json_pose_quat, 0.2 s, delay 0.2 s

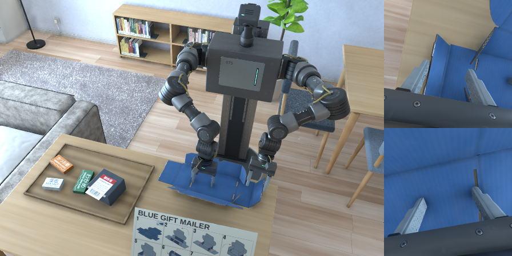R 599 -68 16, 15 0 -99, -3 -100 0, 80. L 604 172 80, 47 -9 -88, -5 -100 8, 64. Base. Camera 1499 108 1227, -70 -18 -69, -26 96 1
{"right": {"position": [0.599, -0.068, 0.016], "rotation": [0.001, 0.997, -0.017, 0.074], "gripper": 0.080}, "left": {"position": [0.604, 0.172, 0.080], "rotation": [0.044, 0.969, -0.017, 0.243], "gripper": 0.064}, "base": [0.000, 0.000, 0.000]}

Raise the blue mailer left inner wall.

{"right": {"position": [0.598, -0.068, 0.006], "rotation": [0.000, 0.997, -0.015, 0.070]}, "left": {"position": [0.607, 0.201, 0.076], "rotation": [0.140, 0.962, 0.005, 0.236], "gripper": 0.043}}
